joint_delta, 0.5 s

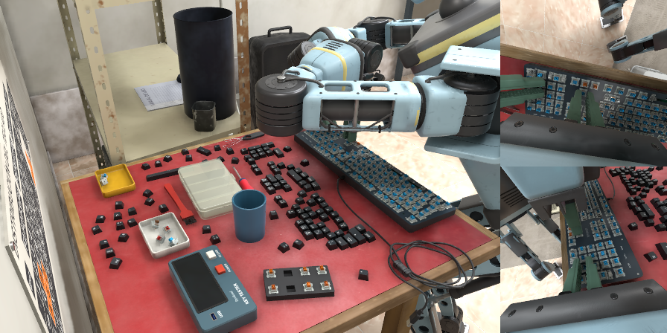R joints 114 18 -86 92 124 -75 101, 402 51 789, -59 45 -67, 57 82 5, 10. L joints 125 30 -87 138 90 -94 163, 333 97 796, 3 3 -100, -82 57 -1, 10. Torso joints 259. Base. Camera 70 1089 1346, 41 -73 -54, -88 -48 -2

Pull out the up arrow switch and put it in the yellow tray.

R496499493500489505500499 L492502493496487503493501 B500500500
